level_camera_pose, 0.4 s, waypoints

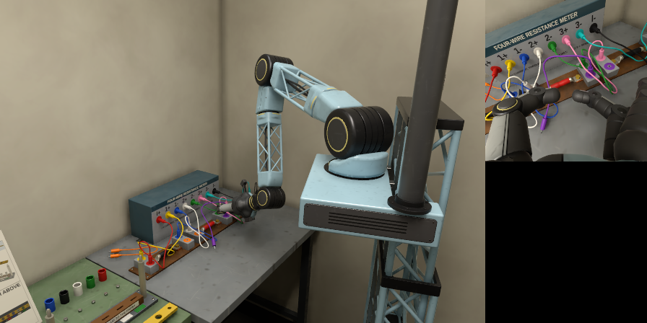R -58 715 1460, -60 50 62, 79 27 55, 19, tips 0 -22 158, 30 125 156, 0 20 160, -30 124 157. Base. Camera 832, 0 32 95, 100 -1 0
R485679615440550562579527555019t500500500i500500500m500500500r500500500 B500500500

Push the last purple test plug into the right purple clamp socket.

R480680604458582538589530533019i500499500
